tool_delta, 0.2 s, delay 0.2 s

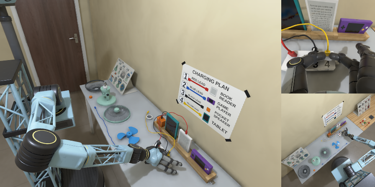R 192 887 705, 79 51 35, 43 -4 -90, 8, tips 0 -19 159, 30 95 176, 0 13 162, -30 95 176. Base. Camera 940, 1 52 86, 100 -2 0

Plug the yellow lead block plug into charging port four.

R494500503500499500492t500519488i500500500m500470478r500500500 B500500500
